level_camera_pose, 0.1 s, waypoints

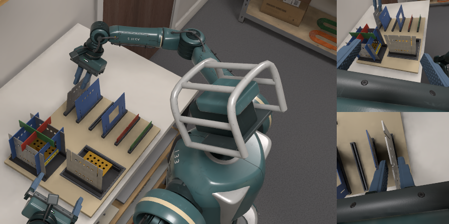R -144 1283 1127, -29 92 -26, -85 -12 51, 20. L -139 1145 630, 15 38 91, 86 41 -31, 110. Base. Camera 1416, 10 78 62, 99 -13 0
R464821532471592474415488551020 L465786407515538591586541469110 B500500500

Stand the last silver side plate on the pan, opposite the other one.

R464821532472592473415489551000
